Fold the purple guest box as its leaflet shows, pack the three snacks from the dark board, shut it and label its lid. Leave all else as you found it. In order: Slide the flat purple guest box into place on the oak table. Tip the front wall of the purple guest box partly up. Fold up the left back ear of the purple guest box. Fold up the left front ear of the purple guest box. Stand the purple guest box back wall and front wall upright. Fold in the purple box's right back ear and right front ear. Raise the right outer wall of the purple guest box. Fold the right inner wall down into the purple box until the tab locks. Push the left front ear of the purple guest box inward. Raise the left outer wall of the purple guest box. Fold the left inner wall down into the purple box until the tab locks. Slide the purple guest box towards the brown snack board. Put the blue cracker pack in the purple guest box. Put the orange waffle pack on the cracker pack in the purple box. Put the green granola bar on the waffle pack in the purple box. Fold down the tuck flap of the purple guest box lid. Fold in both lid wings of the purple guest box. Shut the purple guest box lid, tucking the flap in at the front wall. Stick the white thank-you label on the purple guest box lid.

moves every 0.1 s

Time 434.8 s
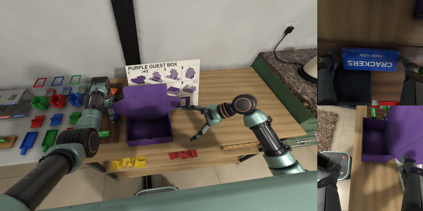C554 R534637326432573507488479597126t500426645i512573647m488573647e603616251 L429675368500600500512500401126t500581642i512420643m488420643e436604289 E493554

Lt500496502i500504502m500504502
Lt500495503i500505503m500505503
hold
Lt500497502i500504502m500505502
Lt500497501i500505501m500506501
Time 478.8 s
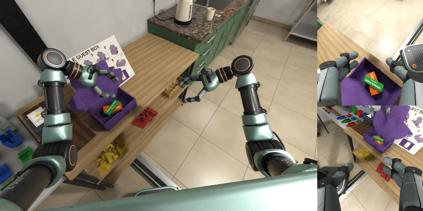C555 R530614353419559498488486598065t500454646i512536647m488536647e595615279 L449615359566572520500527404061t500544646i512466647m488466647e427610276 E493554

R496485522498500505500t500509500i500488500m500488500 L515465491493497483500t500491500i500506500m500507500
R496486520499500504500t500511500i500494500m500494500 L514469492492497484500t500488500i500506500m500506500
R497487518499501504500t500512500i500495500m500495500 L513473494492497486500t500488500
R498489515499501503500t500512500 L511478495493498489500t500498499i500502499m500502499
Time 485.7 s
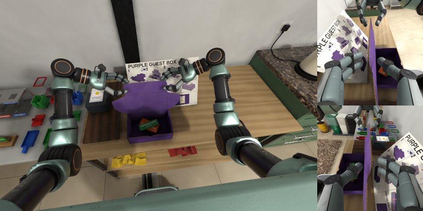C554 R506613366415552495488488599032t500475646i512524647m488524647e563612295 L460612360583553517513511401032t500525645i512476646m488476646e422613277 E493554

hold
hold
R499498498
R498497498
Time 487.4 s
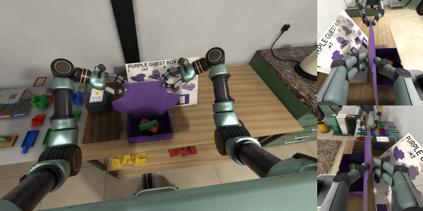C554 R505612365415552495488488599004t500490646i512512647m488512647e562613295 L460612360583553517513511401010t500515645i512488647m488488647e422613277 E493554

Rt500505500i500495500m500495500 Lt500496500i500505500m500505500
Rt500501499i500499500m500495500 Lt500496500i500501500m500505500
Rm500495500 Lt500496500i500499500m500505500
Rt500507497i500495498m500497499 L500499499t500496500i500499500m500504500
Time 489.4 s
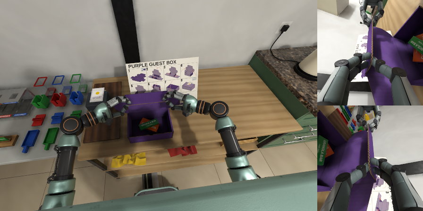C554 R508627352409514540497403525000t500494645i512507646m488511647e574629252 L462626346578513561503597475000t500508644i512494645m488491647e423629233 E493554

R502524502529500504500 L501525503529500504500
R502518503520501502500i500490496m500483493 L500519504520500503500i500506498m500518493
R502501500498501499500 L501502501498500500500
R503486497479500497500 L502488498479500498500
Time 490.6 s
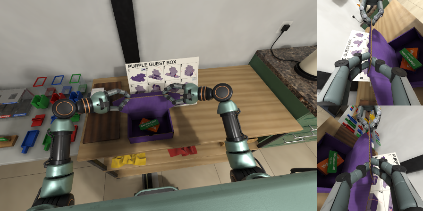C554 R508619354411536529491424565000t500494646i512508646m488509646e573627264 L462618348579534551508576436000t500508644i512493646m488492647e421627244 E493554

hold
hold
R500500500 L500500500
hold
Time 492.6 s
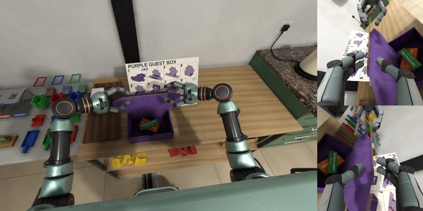C554 R507618354411535529491424565030t500476645i512523646m488523647e573627264 L462618348579535551508576436028t500523645i512479646m488477647e421627244 E493554

hold
Lt500502500
Lt500501500i500499500
R506498500 L495499498
R516497501 L485498497
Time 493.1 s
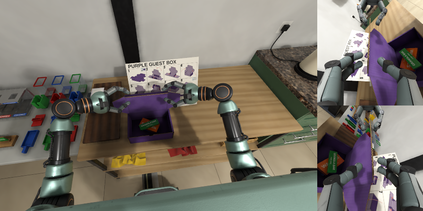C554 R508618354411535529491424565032t500475645i512524646m488524647e574626264 L461618348579534551508576436032t500525646i512476646m488476646e420627244 E493554

R526497503498502501500 L474498497498499499500
R532496507494504503500 L466497499494497497500
R532498509489505504500 L465499501490494495500
R525502508484507505500 L472505503485492493500
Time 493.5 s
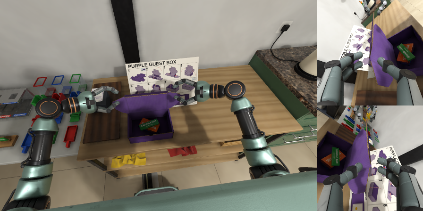C554 R521617357411535530496430572032t500475645i512524646m488524647e589621266 L448618348578536551514570430032t500525646i512476646m488476646e404622242 E493554

R520508508480509506500 L478510504482490491500
R517512508478510506500 L481512504480489490500
R515514508478510505500 L483514503479490490500
R513516509477509504500 L485515504479491490500
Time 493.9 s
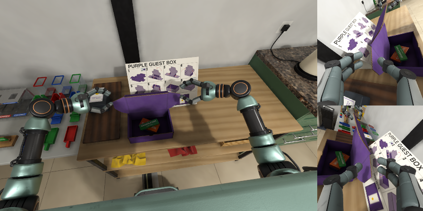C554 R529622361412537531513457589032t500475645i512524646m488524647e594619266 L439623350576540552534543416032t500525646i512476646m488476646e400619242 E493554

R511517509478508504500 L488515504480491490500
R510517509479508503500 L490515506481491490500
R509516509479507502500 L491515506482493491500
R508515509480507502500 L491515506483494492500
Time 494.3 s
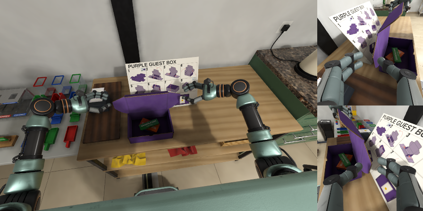C554 R533630365414543527525489596032t500475645i512524646m488524647e592618271 L434630352576543549549511414032t500525646i512476646m488476646e400619246 E493554

R506512506485506501500 L493511505486495494500
R502506502493502500500 L497505502494497497500
hold
hold
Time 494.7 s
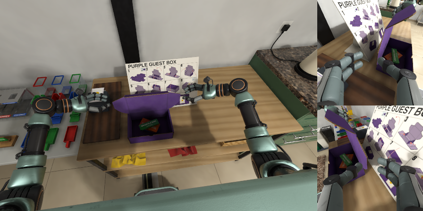C554 R535634367415546525530503595032t500475645i512524646m488524647e590618273 L432634354576545547554497416032t500525646i512476646m488476646e401618248 E493554

hold
R490504499 L512505499500499500500
R480510499 L524509500500498500500
R478507498 L526506501
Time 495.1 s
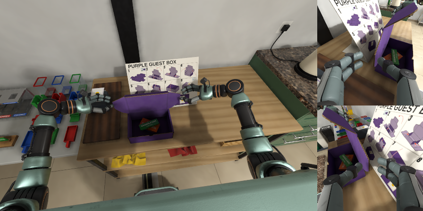C554 R530636367414545525529503596032t500475645i512524646m488524647e586619273 L438636354576545548555497416032t500525646i512476646m488476646e405621248 E493554

R481501497 L522501502
R488499497 L513499500
L504499499
hold
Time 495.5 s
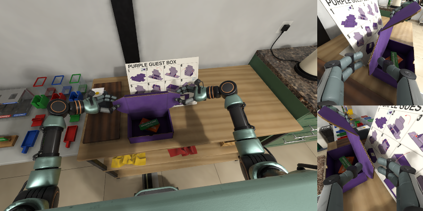C554 R525637366415546525530503595032t500475645i512524646m488524647e582621273 L443637355575545548555498417032t500525646i512476646m488476646e410623248 E493554

hold
Rt500503500i500496500m500495500 Lt500496500i500504500m500504500
Rt500504500 Lt500495500i500505500m500505500
R500500499t500504500i500496500m500495500 L500500499t500495500
Rt500504500i500496500m500495500 Lt500495500i500505500m500505500
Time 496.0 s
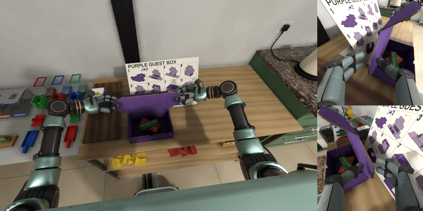C554 R525637366415546525530503596026t500477645i512521646m488520647e582621273 L443637355575545548555497417025t500521646i512479646m488479646e410623248 E493554

R500499499t500504500i500496500m500495500 Lt500495500i500505500m500505500
Rt500504500i500496500m500495500 Lt500495500i500505500m500505500
Rt500504500i500496500m500495500 Lt500495500i500505500m500505500
Rt500504501i500496501m500495500 Lt500495500i500505500m500505500
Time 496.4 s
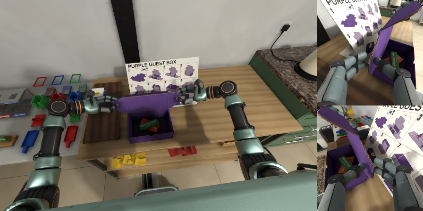C554 R525637366415546525530503595015t500483645i512516646m488514647e582621273 L443637355575545548555497417012t500515646i512485647m488485647e410623248 E493554

Rt500504501i500496501m500495500 Lt500495500i500505500m500505500
Rt500504500i500495500m500494500 Lt500495500i500505500m500505500
Rt500506500i500494500m500494500 Lt500500499i500505500m500505500
Rt500506500i500494500m500494500 Lt500501500i500505500m500505500
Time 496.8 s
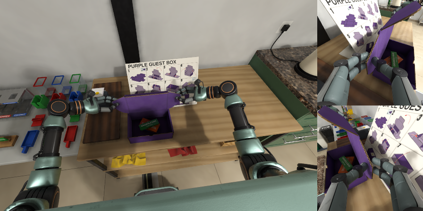C554 R525637366415546525530503595005t500488646i512511647m488509647e582621273 L443637355575545548555497417003t500511646i512491647m488490647e410623248 E493554

Rt500501500i500494500m500499500 Lt500498500i500501500m500501500
Rt500503499i500498499m500496498 Lt500493498i500502499m500502499
Rt500506497i500497498m500493497 Lt500489495i500504497m500505497
Rt500511495i500494496m500490495 Lt500488494i500507496m500508496
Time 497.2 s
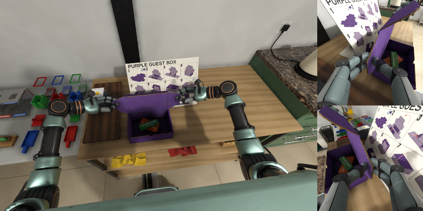C554 R525637366415546525529503596002t500489646i512507647m488508648e582621273 L443637355575545548555497416001t500510646i512493646m488491647e410623248 E493554

Rt500512494m500489495 Lt500489495
Ri500494497
Rt500511495 L500499499
R501500499 Lm500508497
R501500497500501500500 L500500497500498500500
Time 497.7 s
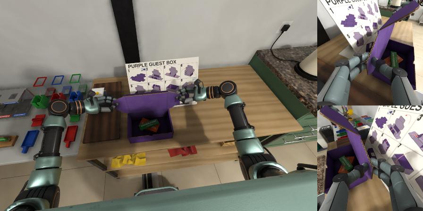C554 R525637366415546525529503596000t500490645i512506646m488507647e582621273 L444637355575545548555497416000t500509645i512493646m488492646e410623249 E493554

R500500488501509500500 L503500488500492501500
R499500477502517500500 L507500478501486501500
R496500469502520500500 L512500473502483501500
R491501470502520500500 L517500474502482500500
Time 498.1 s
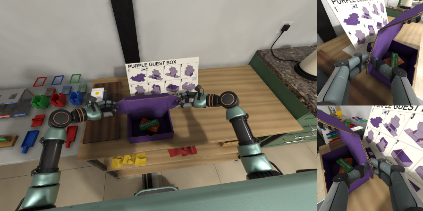C554 R525637359422545543548500588000t500491645i512505645m488508647e585625257 L446637348565545561569500428000t500508645i512494645m488491647e412626234 E493554

R486501474502520501500 L520501480502481500500t500491496i500506498m500510496
R483501477502521501500 L522501484502482500500
R482502481502517501500 L521502487502486500500i500508497m500507497
R483502485501511501500 L520502491502490499500
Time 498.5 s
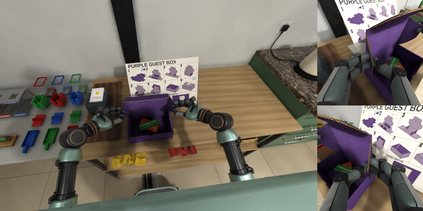C554 R520638351435543563569499572000t500491645i512507646m488506646e570629237 L453638342549543576584502445000t500509645i512492646m488494646e432630219 E493554

R484502489501506501500 L518502494502495500500i500508498m500505498
R485502493i500493498m500494498 L517502497
R486502495501500500500 L515502498
R489504496i500489497m500493497 L513504498500502500500
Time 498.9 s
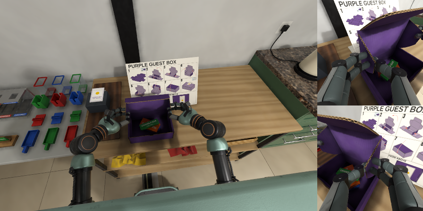C554 R514638347441541570576497565003t500489646i512513647m488506646e557629229 L459638340542541581588503453004t500510646i512485648m488492646e447629216 E493554

R492508492503498500500 L511508494503502500500
R495513487505497501500 L509513489505503501500
R497518483507496501500 L509518486506504501500
R498519484508497501500 L508519486508504501500
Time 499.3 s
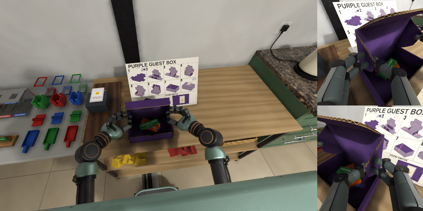C554 R513641343441534573576493565006t500489646i512517649m488508647e555627222 L461641336541534585588508454007t500509646i512481649m488490647e450627209 E493554

R498520485508497501500 L506520486508504501500
R498520487507497501500 L505520487507503501500
R499522488507497501500 L505521489507503501500
R500522490507497500500 L504522490507503502500
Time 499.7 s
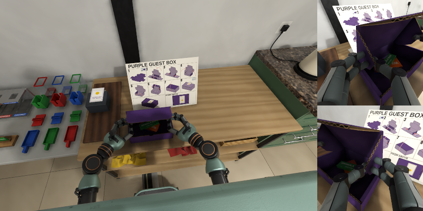C554 R514648338441525577576487563006t500490646i512517649m488508647e557624214 L462648331541524588588515455007t500509645i512481650m488490647e450624201 E493554

R500523492507497500500 L502523492507503502500
R501523493507497501500 L501523493506503501500
R502515496504498500500 L499515496504502501500
R502507499 L499507499
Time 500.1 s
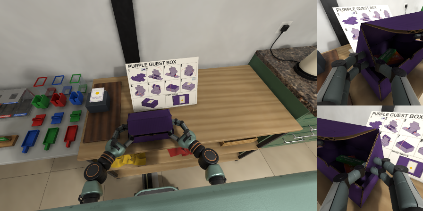C554 R515657335440515578576480562003t500490645i512515648m488507647e560624214 L461657328541515590588521457004t500508645i512483649m488490647e447624200 E493554

R501504500 L500504500i500516494m500510496
hold
R499502500500499500500
hold
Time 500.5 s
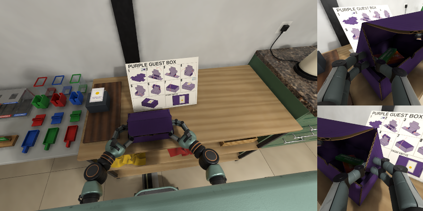C554 R516657335439514578576480562003t500490645i512514648m488507647e560624214 L461657328541515590587522457004t500509645i512484649m488491647e446624200 E493554

hold
L500500500500500500500
hold
hold
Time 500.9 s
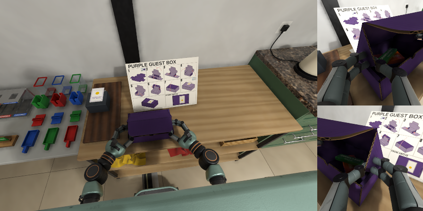C554 R516657335439514578576480562003t500490645i512513648m488507647e560624214 L461657328540514590588522458004t500509645i512485649m488492647e447624200 E493554

hold
Lt500490496i500512496m500507497
L501500500499502500500t500496499i500505499m500503499
L501501499499503501500t500501500i500499500m500499500
Lt500502500i500498500m500498500
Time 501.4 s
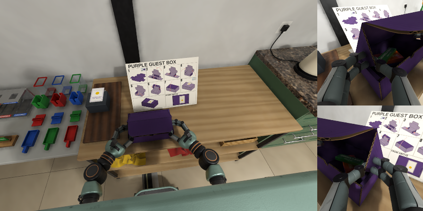C554 R516657335439514578576480562003t500490645i512513648m488507647e560624214 L461657327542515590587522456007t500510646i512483649m488490647e446624200 E493554

Lt500503500i500497500m500497500
Ri500488496m500490496 Lt500504500i500497500m500496500
Lt500510500i500493499m500490500
R499501499 Lt500518500i500485497m500483500
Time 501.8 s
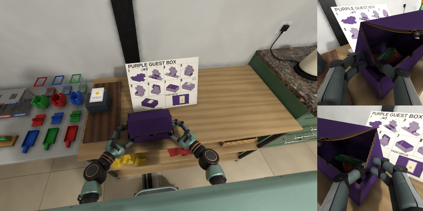C554 R516657335439514578576480562003t500490645i512513648m488507647e560624214 L461657327542515589587522455020t500518646i512478648m488484647e446624200 E493554

Lt500524500i500480498m500477500
Li500486499m500481500
hold
Lm500495499
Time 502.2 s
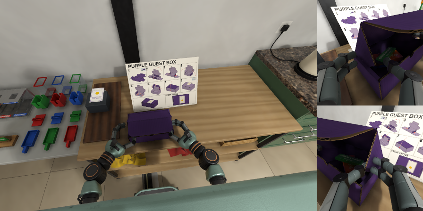C554 R516657335439514578576480562003t500490645i512513648m488507647e560624214 L461657327542516589587522455059t500538646i512462647m488463647e446624200 E493554

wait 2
L500499500
L500498500
L500497500
L500496500
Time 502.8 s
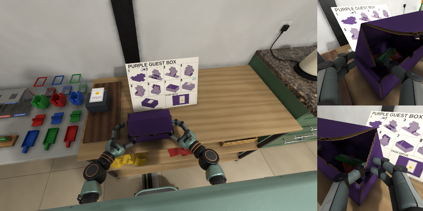C554 R516657335439514578576480562003t500490645i512513648m488507647e560624214 L461657327542516589587522455060t500539646i512462647m488462646e446624200 E493554

L500495500
L500496499
hold
hold
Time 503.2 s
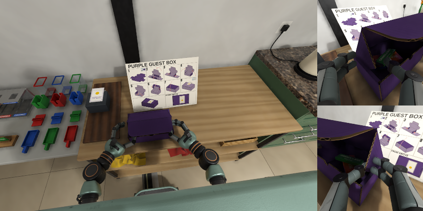C554 R516657335439514578576480562003t500490645i512513648m488507647e560624214 L461656327542516589587522455060t500539646i512462647m488462646e446624200 E493554

hold
hold
hold
L499500501
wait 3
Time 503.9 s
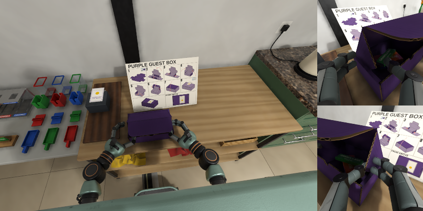C554 R516657335439514578576480562003t500490645i512513648m488507647e560624214 L461656328542515589587522455060t500539646i512462647m488462646e446624200 E493554

L499495493
L497491485
L494493478
R499501499 L489496474
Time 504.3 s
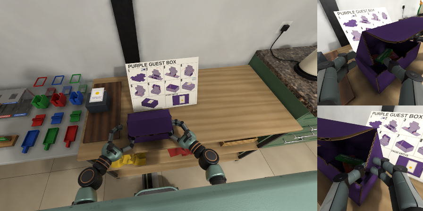C554 R516657335439514578576480562003t500490645i512513648m488507647e560624214 L460653322542516589587522455060t500539646i512462647m488462646e444622194 E493554

L480497474
L472495479
L466491488
L465487495
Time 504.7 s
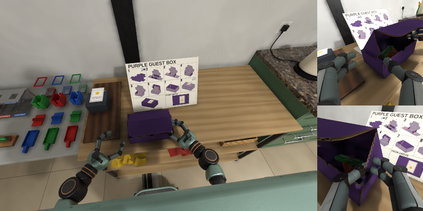C554 R516657335439514578576480562003t500490645i512513648m488507647e560624214 L446650313543516589586522455060t500539646i512462647m488462646e426616186 E493554

L479491500
L493497501
hold
hold
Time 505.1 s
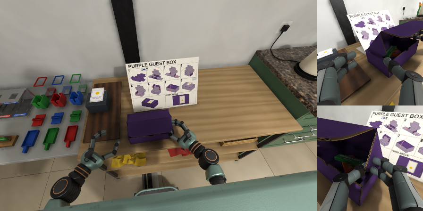C554 R516657335439514578576480562002t500490645i512513648m488507647e560624214 L443649313543516589586522455060t500539646i512462647m488462646e417613186 E493554

L501499500
hold
L505495499500505500500t500506500i500494500m500494501
L515489497500514501500m500494501
